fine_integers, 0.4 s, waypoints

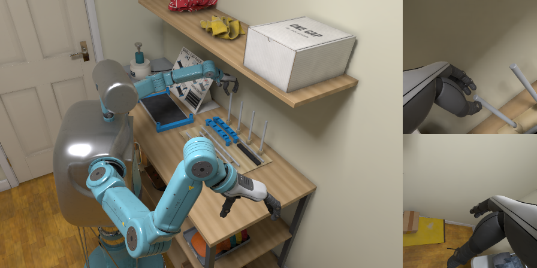R 438 -515 512, 9 -1 -100, 98 -17 9, 96, tips 15 -12 123, 21 106 124, 4 106 125. L 657 499 237, 22 10 -97, -90 -38 -24, 26, tips 15 -26 124, 24 -68 126, 6 -67 125. Base. Camera 234 -960 1122, 14 77 -62, 99 -15 4
43839,-51456,51210,23509,19828,900,9600,1503,-1201,12308,2122,10562,12426,404,10632,12533,65726,49904,23651,-24446,16230,-1895,2585,1522,-2643,12443,2366,-6751,12550,590,-6706,12539,0,0,0

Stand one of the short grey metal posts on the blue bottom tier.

43841,-51452,51213,23510,19827,899,9600,1500,-1198,12309,2123,10560,12426,403,10630,12534,65676,49915,20450,-24450,16225,-1907,2615,1535,-2605,12450,2364,-6758,12549,592,-6676,12491,-25,4,2
